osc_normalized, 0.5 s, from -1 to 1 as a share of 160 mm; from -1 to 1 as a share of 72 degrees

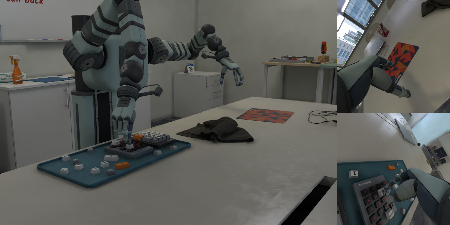R 462 -369 52, -1 0 -100, 44 -90 -1, 4, tips 13 27 104, 14 52 105, 6 37 56, -9 35 50. L 377 379 128, 1 0 -100, -100 8 -1, 77, tips 12 6 104, 17 -82 106, 4 -85 105, -11 -85 102. Base. Camera 1171 -1070 334, -61 77 -20, 78 62 -1

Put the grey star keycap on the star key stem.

[0.072, 0.086, -0.014, -0.001, 0.003, -0.304, 1.00, 0.000, 0.000, 0.000, 0.000, 0.000, 0.000, 0.000, 0.000, 0.000, 0.000, 0.000, 0.000, 0.000, -0.002, 0.001, 0.000, 0.000, 0.000, -0.91, 0.000, 0.000, 0.000, 0.000, 0.000, 0.000, 0.000, 0.000, 0.000, 0.000, 0.000, 0.000, 0.000, 0.000, 0.000]
